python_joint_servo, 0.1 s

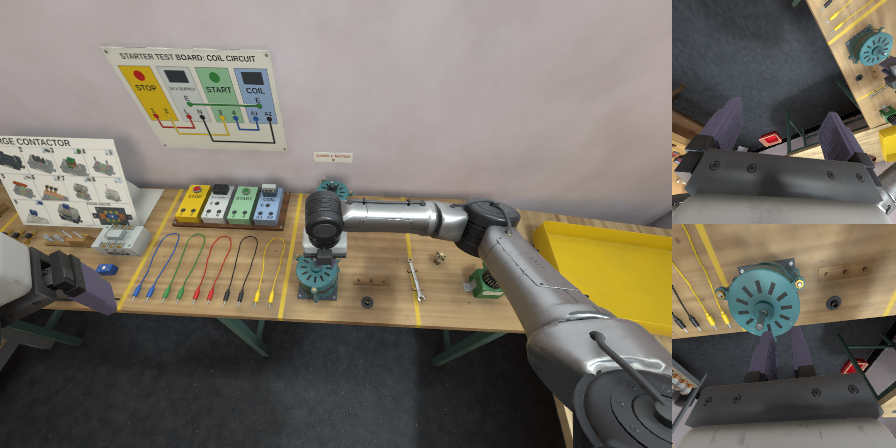R joints 54 43 -63 108 66 -98 94, 484 -213 182, 0 0 -100, -60 -80 0, 20. L joints 111 38 -85 109 112 -101 74, 448 143 493, 0 0 -100, 0 -100 0, 94. Torso joints 422. Base. Camera 218 -44 762, 47 -35 -81, -60 -80 0
right.servo_j([0.945, 0.756, -1.103, 1.892, 1.156, -1.710, 1.641])
right.gripper.move(0.020)
left.servo_j([1.932, 0.665, -1.487, 1.910, 1.947, -1.758, 1.294])
left.gripper.move(0.094)
torso.move(0.422)
base.move(0.000, 0.000, 0.000)

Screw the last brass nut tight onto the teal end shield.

right.servo_j([0.910, 0.804, -1.103, 1.809, 1.135, -1.637, 1.532])
